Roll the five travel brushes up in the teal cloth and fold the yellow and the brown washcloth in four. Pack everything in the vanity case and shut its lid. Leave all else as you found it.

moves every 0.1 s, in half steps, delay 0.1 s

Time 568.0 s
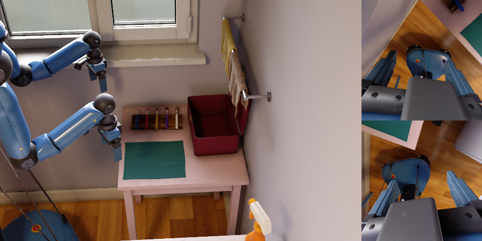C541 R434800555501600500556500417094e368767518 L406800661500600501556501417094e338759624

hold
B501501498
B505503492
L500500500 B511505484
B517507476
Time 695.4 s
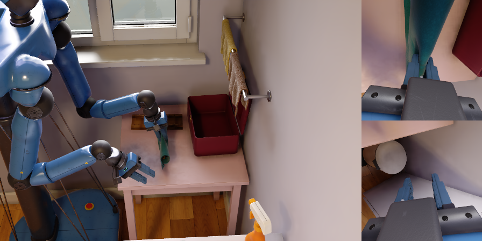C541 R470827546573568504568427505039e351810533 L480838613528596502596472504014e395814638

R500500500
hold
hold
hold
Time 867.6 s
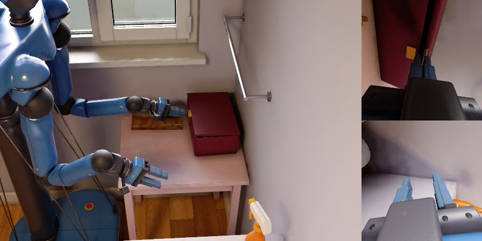C541 R485799518587549506549413503043e374815541 L503826644594533511533406504007e369816646

L506478498496500532500
L511486501496500532500
L515490502496500530500
L519494503496500530494
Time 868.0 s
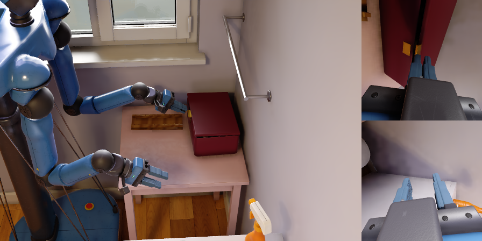C541 R485799518587549506549413503043e374815541 L505821644583555510554416506006e381816645

L523496502496500532500
L525496502498500532500
L524498504498500532500
L522502505496500530500
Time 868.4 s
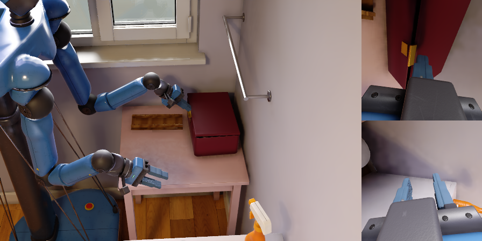C541 R485799518587549506549413503043e374815541 L510820645568573508572431508000e398813644

L519508503496500530500
L517514502496500530500
L515518502498500530500
L513520501497500528500
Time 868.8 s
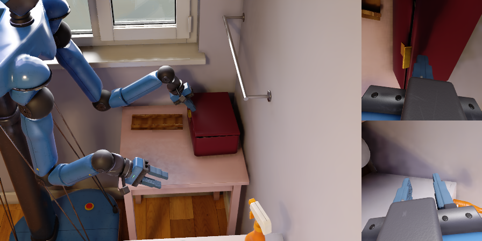C541 R485799518587549506549413503043e374815541 L514822645549587506586450510000e414807644

L511516501497500521500
L506510500499500513500
L502504501499500504500
hold
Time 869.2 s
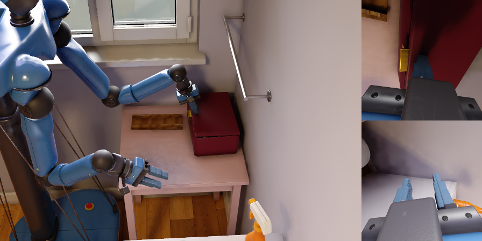C541 R485799518587549506549413503043e374815541 L516825645535594504593465511000e423803644

hold
L500504500
L500506500
L500508500
L500510500
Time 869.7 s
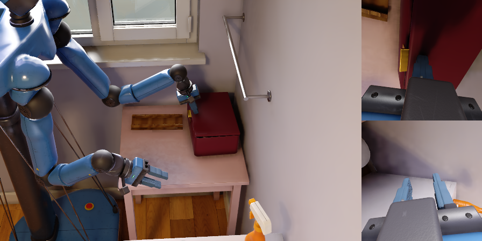C541 R485799518587549506549413503043e374815541 L516826645534594504593465511000e423803644

L500512500
L501512502
L501514502
L502516501
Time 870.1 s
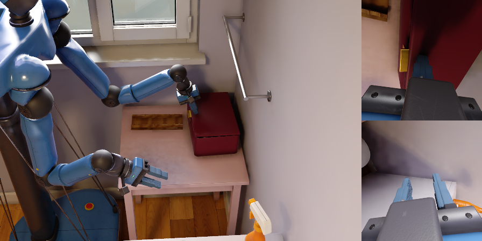C541 R485799518587549506549413503043e374815541 L516826645535594504593465511000e423803644

L502518499
L502518499
L502520501
L502522501
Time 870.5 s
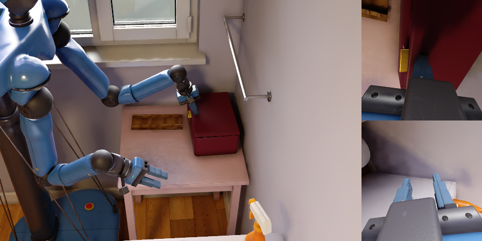C541 R485799518587549506549413503043e374815541 L516827645535594504593465511000e423803644

L502520501
L502520501
L502520501
L502522501
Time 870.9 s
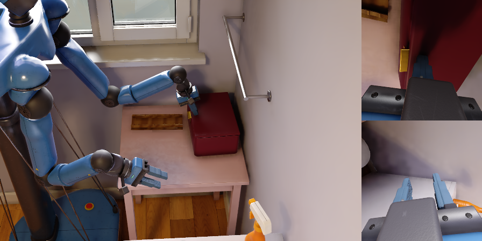C541 R484798518587549506549413503043e374815541 L516828645535594504593465511000e422803644

L502524501
L502526501
L502528501
L502530501
L502532501
L502536501
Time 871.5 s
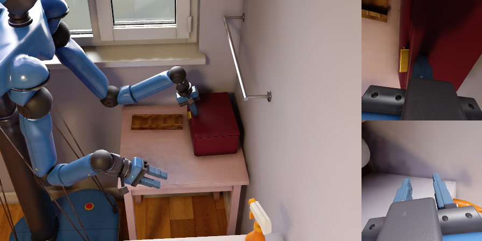C541 R484798518587549506549413503043e374815541 L516828645536593504593464511000e422803644

L502538501
L502540501
L502542501
L504506501499500502500
hold
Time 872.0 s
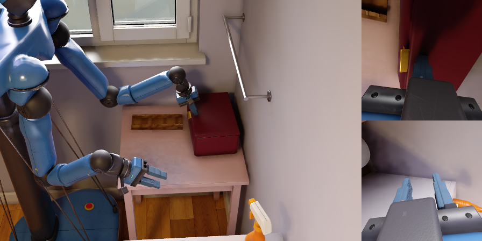C541 R484798518587549506549413503043e374815541 L516828645536593504592463511000e422803644

hold
hold
hold
hold
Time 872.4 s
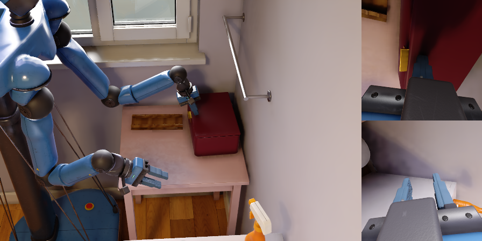C541 R485799518587549506549413503043e374816541 L517828645535593504593464511000e422803644

hold
L498500501501500502510
L496486499502500499500
L492466500500502494500
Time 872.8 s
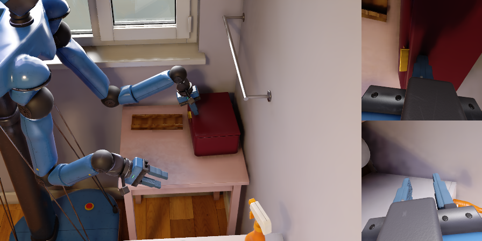C541 R485799518587549506549413503043e374815541 L517827645535594504593465511000e423803644

L485450500501502489520
L479446497502500485500
L476450496503500481513
L472456495503502481500
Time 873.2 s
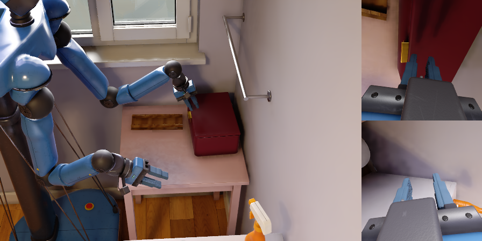C541 R485799518587549506549413503043e374815541 L514818645542591505590458510020e420804644

L467456492501502481509
L460458490501502479500
L453460488503502479510
L446464485503502481500
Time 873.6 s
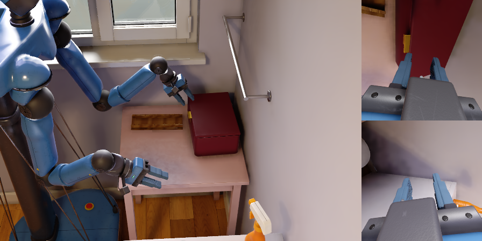C541 R485799518587549506549413503043e374815541 L506808644556583505583444508038e411809643

L442468484503502481509
L440474483501502481500
L440478485501500481503
L453486488500500485500
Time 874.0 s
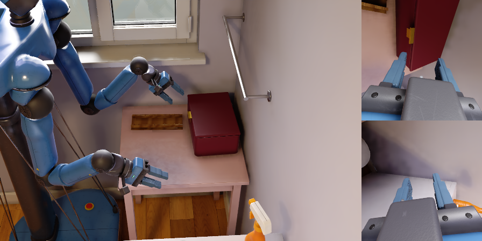C541 R485799518587549506549413503043e374815541 L494801640568573506573432506057e397813643

L471494491502500491500
L486498495
hold
hold
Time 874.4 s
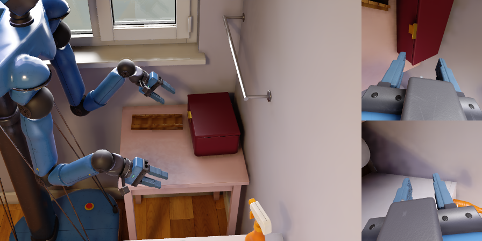C541 R485799518587549506549413503043e374815541 L486799638573568506568426505060e387815643

hold
hold
hold
hold
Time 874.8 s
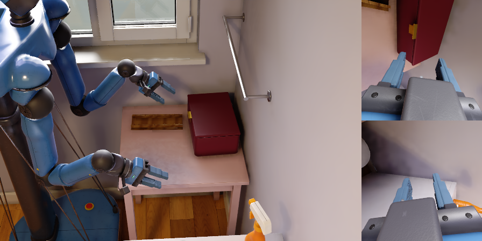C541 R485799518587549506549413503043e374815541 L486799638573568506568427505060e387815643

hold
hold
hold
hold
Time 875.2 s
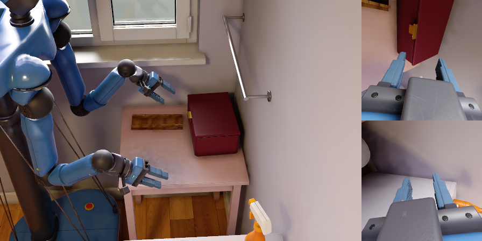C541 R485799518587549506549413503043e374815541 L486799638573568507568427505060e387815643

hold
hold
hold
hold
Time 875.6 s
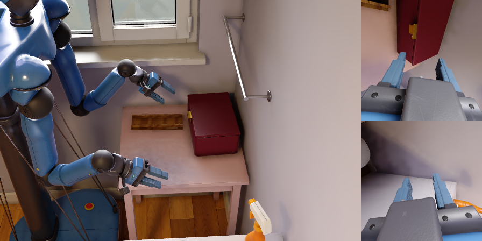C541 R485799518587549506549413503043e374815541 L486799638573568507568427505060e387815643

done
